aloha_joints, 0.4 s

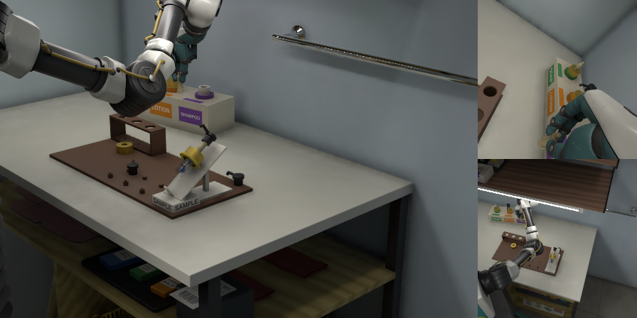R joints 46 46 80 65 -95 -33, 546 -471 970, 0 1 -100, 84 54 0, 1, tips 14 37 124, 24 55 126, 6 52 125, -10 43 56, -22 42 51. Torso joints 298. Base. Camera -1348 -713 1469, 93 5 -35, 5 -100 0
[0.800, 0.807, 1.399, 1.126, -1.653, -0.570, 0.02, 0.014, 0.037, 0.124, 0.024, 0.055, 0.126, 0.006, 0.052, 0.125, -0.010, 0.043, 0.056, -0.022, 0.042, 0.051, 0.298, 0.000, 0.000, 0.000]

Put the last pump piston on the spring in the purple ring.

[0.950, 0.674, 1.230, 0.797, -1.578, -0.421, 0.00, 0.016, 0.052, 0.119, 0.021, 0.045, 0.122, 0.005, 0.046, 0.122, -0.011, 0.042, 0.056, -0.021, 0.041, 0.051, 0.298, 0.000, 0.000, 0.000]
